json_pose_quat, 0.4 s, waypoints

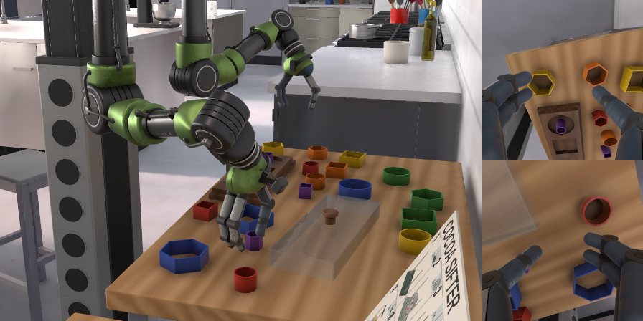R 373 -316 891, 0 2 -100, -38 -92 -1, 51, tips 0 -35 146, 12 34 146, -12 33 146. L 291 470 970, 0 0 -100, 96 -26 0, 74, tips 0 46 146, 12 -45 147, -12 -45 147. Base. Camera 653 -1268 1336, -28 91 -29, 96 30 0
{"right": {"position": [0.373, -0.316, 0.891], "rotation": [0.008, -0.981, 0.194, 0.001], "gripper": 0.051, "thumb": [0.000, -0.035, 0.146], "index": [0.012, 0.034, 0.146], "middle": [-0.012, 0.033, 0.146]}, "left": {"position": [0.291, 0.470, 0.970], "rotation": [0.001, 0.795, 0.607, 0.001], "gripper": 0.074, "thumb": [0.000, 0.046, 0.146], "index": [0.012, -0.045, 0.147], "middle": [-0.012, -0.045, 0.147]}, "base": [0.000, 0.000, 0.000]}

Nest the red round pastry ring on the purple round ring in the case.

{"right": {"position": [0.387, -0.378, 0.881], "rotation": [0.002, -0.961, 0.277, 0.002]}}
